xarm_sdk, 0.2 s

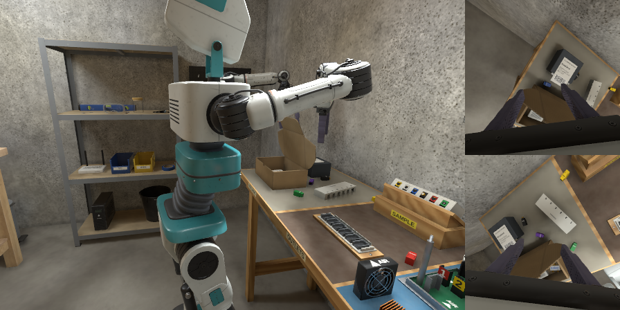R 541 -35 248, 18 14 -97, -76 -61 -23, 85. L 594 269 249, 11 -19 -98, 50 -84 22, 85. Base. Camera -200 -785 422, 39 88 -26, 92 -40 2
right.set_servo_cartesian([541.1, -34.9, 248.3, -166.8, -0.1, -51.3])
right.set_gripper_position(568)
left.set_servo_cartesian([593.7, 269.2, 248.8, 167.3, -0.1, 31.0])
left.set_gripper_position(567)
base.move(0.0, 0.0, 0.0)

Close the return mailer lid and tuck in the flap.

right.set_servo_cartesian([543.7, -40.7, 230.3, -165.7, -0.2, -58.3])
left.set_servo_cartesian([596.1, 274.6, 231.8, 166.2, 0.0, 37.5])
base.move(0.2, 0.0, 0.0)
